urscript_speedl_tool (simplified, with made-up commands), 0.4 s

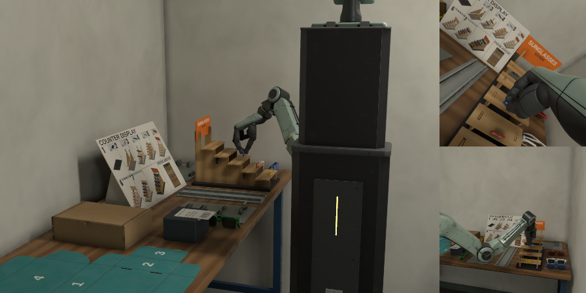R 95 505 2264, -7 100 2, -95 -7 32, 0, tips 19 47 148, 31 63 150, 9 64 149, -13 51 68. Base. Camera 656, 0 21 98, 100 1 0

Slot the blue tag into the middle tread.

speedl(in_tool([-0.033, 0.006, 0.036, 0.00, 0.00, 0.00]), a=5)
rq_move(255)
set_thumb([0.000, 0.000, 0.000])
set_index([0.000, 0.000, 0.000])
set_middle([0.000, 0.000, 0.000])
set_ring([0.000, 0.000, 0.000])
set_base([0.000, 0.000, 0.000])
